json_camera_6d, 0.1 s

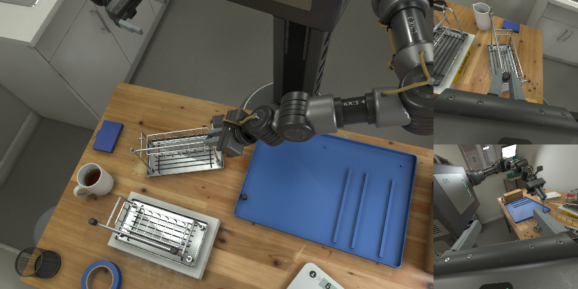R -191 -371 1000, 84 46 -27, -53 81 -25, 110. L -18 -17 930, -63 11 77, 28 -89 36, 15. Camera 1028, -15 -41 -90
{"right": {"position": [-0.191, -0.371, 1.000], "rotation": [-0.104, -0.353, -0.930, -0.527, 0.812, -0.249], "gripper": 0.110}, "left": {"position": [-0.018, -0.017, 0.930], "rotation": [-0.722, -0.443, -0.532, 0.279, -0.889, 0.363], "gripper": 0.015}}

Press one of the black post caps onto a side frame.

{"right": {"position": [-0.191, -0.371, 1.000], "rotation": [-0.105, -0.352, -0.930, -0.527, 0.813, -0.249], "gripper": 0.110}, "left": {"position": [-0.017, -0.017, 0.930], "rotation": [-0.721, -0.443, -0.533, 0.279, -0.890, 0.362], "gripper": 0.000}}
